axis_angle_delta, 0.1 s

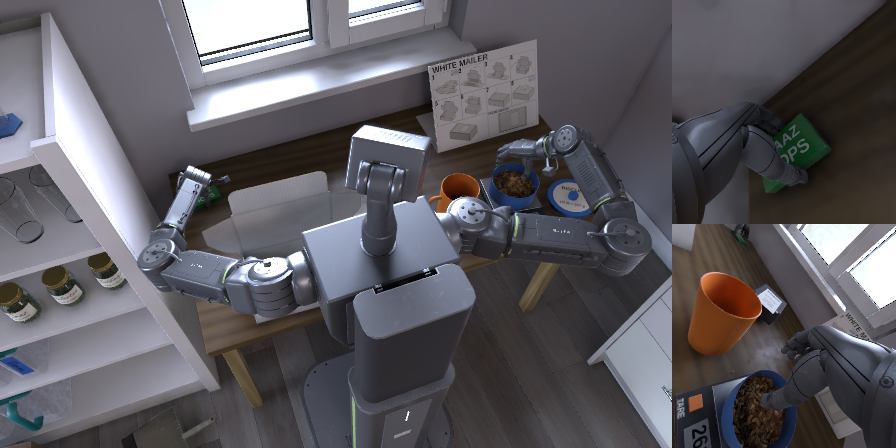R 291 -489 168, 8 5 -100, 84 53 9, 61, tips 12 2 105, 18 75 105, 3 76 105, -11 76 102, -23 75 92. L 633 320 13, 0 0 -100, -99 -14 0, 54, tips 13 -2 105, 17 -68 105, 3 -68 105, -10 -68 102, -23 -65 91. Base. Camera -446 228 1261, 55 -16 -82, -33 -94 -3

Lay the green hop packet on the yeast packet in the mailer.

right position: 0.0 0.0 0.0; gripper: 6.1; thumb: 0.0 -0.1 0.0; index: 0.0 0.0 0.0; middle: 0.0 0.0 0.0; ring: 0.0 0.0 0.0; little: -0.1 0.3 -0.1
left position: 0.0 0.0 0.3; gripper: 3.9; thumb: 0.0 -1.1 0.0; index: 0.0 0.7 -0.1; middle: 0.0 0.2 -0.1; ring: 0.0 0.1 0.0; little: 0.0 0.1 0.0
base: 0.0 0.0 0.0
